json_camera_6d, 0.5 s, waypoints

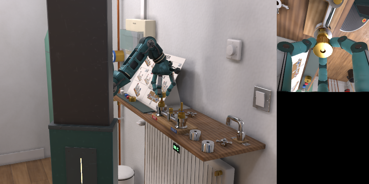R 110 6 1552, 0 97 25, -97 5 -22, 33, tips 0 -24 152, 21 12 152, -23 13 152. Base. Camera 1458, 0 -97 -24
{"arm": {"position": [0.110, 0.006, 1.552], "rotation": [0.225, 0.242, -0.944, -0.974, 0.053, -0.218], "gripper": 0.033, "thumb": [0.000, -0.024, 0.152], "index": [0.021, 0.012, 0.152], "middle": [-0.023, 0.013, 0.152]}, "base": [0.000, 0.000, 0.000]}

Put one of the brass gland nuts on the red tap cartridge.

{"arm": {"position": [0.109, 0.019, 1.555], "rotation": [0.225, 0.242, -0.944, -0.974, 0.054, -0.218], "gripper": 0.018, "thumb": [0.000, 0.003, 0.138], "index": [-0.011, -0.006, 0.131], "middle": [0.010, -0.005, 0.132]}, "base": [0.000, 0.000, 0.000]}
